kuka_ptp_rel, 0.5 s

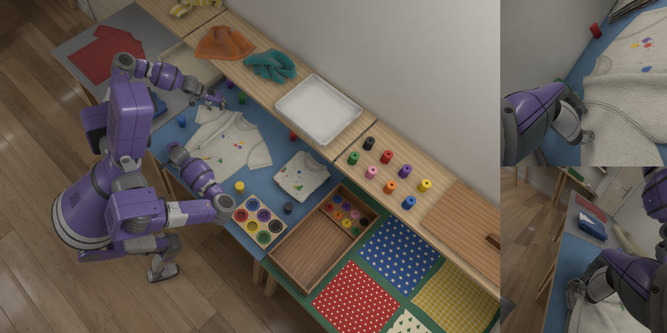R joints 98 11 -98 120 -133 57 -155, 273 165 747, 0 2 -100, 0 100 2, 0, tips 16 43 122, 20 59 125, 4 58 125, -12 52 122. L joints 116 73 -110 97 -117 30 -156, 544 370 736, 2 8 -100, -97 26 0, 36, tips 15 -21 125, 21 -72 125, 4 -72 126, -13 -73 122. Torso joints 319. Base. Camera 230 -779 2353, 19 43 -88, 92 -39 1

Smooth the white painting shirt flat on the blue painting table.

R: PTP_REL {A1 -0.02, A2 -0.17, A3 0.01, A4 -0.09, A5 -0.03, A6 0.06, A7 0.07}
L: PTP_REL {A1 0.50, A2 -0.84, A3 -0.44, A4 -4.56, A5 9.50, A6 -1.64, A7 -11.55}
L: GRIP(35.9)
L: SET_thumb({thumb_x 0.6, thumb_y -2.3, thumb_z -0.7})
L: SET_index({index_x 0.1, index_y 1.2, index_z -0.2})
L: SET_ring({ring_x 0.0, ring_y 4.1, ring_z 0.0})
